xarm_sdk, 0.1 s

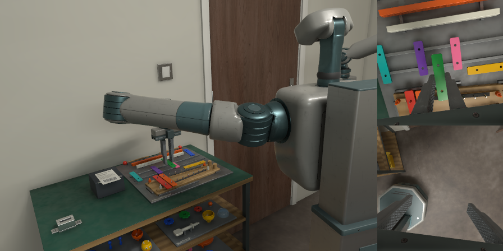R 436 -393 1032, 0 0 -100, 0 -100 0, 128. L 556 418 870, 1 0 -100, 30 -95 0, 23. Base. Camera -678 619 1421, 93 -23 -30, -26 -96 -6
right.set_servo_cartesian([436.4, -393.2, 1032.2, -179.9, 0.1, -0.1])
right.set_gripper_position(850)
left.set_servo_cartesian([556.1, 418.4, 869.7, -180.0, -0.5, 17.6])
left.set_gripper_position(152)
base.move(0.0, 0.0, 0.0)

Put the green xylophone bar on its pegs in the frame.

right.set_servo_cartesian([436.1, -393.1, 1032.2, -179.9, 0.0, -0.1])
left.set_servo_cartesian([492.3, 402.1, 869.9, -179.9, 0.2, 17.6])
left.set_gripper_position(0)
base.move(-0.1, 0.1, 0.0)
